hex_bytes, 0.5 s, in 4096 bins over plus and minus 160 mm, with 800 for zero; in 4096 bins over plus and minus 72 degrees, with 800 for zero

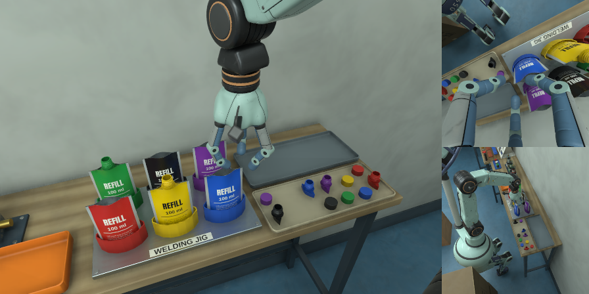R 22 350 422, -1 100 -1, -80 0 61, 40, tips 0 -28 146, 24 14 147, -24 14 146. Camera 523, -3 61 79, 100 4 0

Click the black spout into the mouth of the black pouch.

63A4E7C1B7FA7F258DB89800800800800800800800800800
